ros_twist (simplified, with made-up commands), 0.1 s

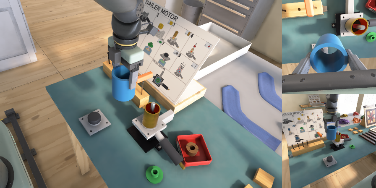R 487 45 1059, 0 0 -100, 0 -100 0, 78. Camera 200 -342 1474, 49 51 -71, 78 -62 9

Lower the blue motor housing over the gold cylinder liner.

twist: {linear: {x: 0.092, y: -0.188, z: 0.088}, angular: {x: 0.00, y: 0.00, z: 0.00}}
gripper: {position: 0.067}
